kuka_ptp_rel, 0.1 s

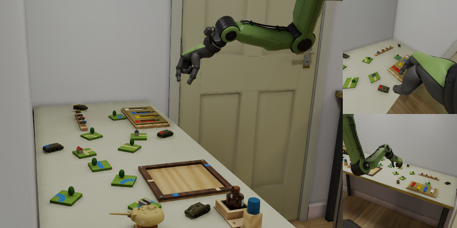R joints -13 31 118 -71 81, 443 -334 202, 31 19 -93, 54 -84 1, 21, tips 15 21 124, 15 72 125, 6 44 74, -10 40 66. Torso joints 897. Base. Camera 703 1027 463, -15 -95 -27, -99 15 3

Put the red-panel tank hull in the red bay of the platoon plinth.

PTP_REL {A1 -0.29, A2 0.23, A3 0.14, A4 0.14, A5 0.30}
GRIP(21.2)
SET_base({forward 15.1, left 0.1, turn_left 0.86})
